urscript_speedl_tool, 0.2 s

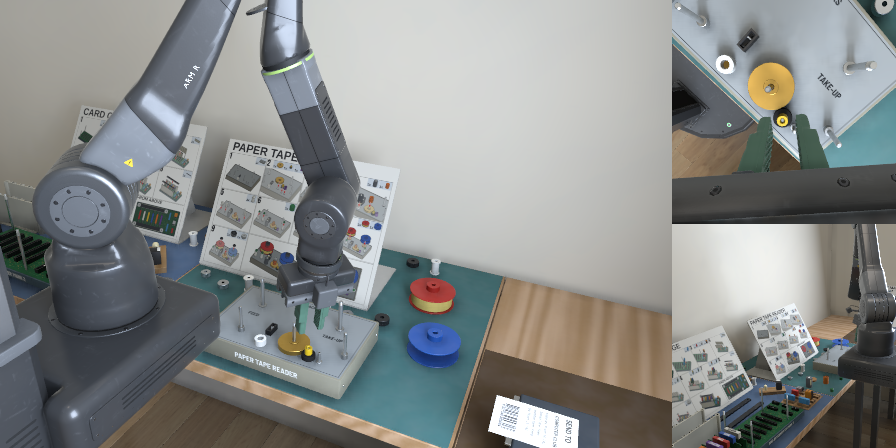R -23 532 732, -9 98 18, 90 0 43, 22. Base. Camera 1389, 2 43 90, 100 -4 0

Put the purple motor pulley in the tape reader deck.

speedl(in_tool([0.138, 0.062, -0.187, -0.01, -0.07, -0.19]), a=5)
rq_move(186)
set_base([0.000, 0.000, 0.00])
